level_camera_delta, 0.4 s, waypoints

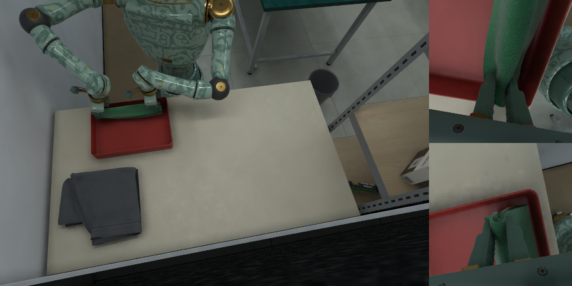R -461 1040 557, -33 94 -5, -16 0 99, 16. L -216 1041 600, 1 100 0, -15 0 99, 14. Base. Camera 1136, 5 93 37, 100 -6 0

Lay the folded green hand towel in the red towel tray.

R509530451500500500495 L510532452500500500496
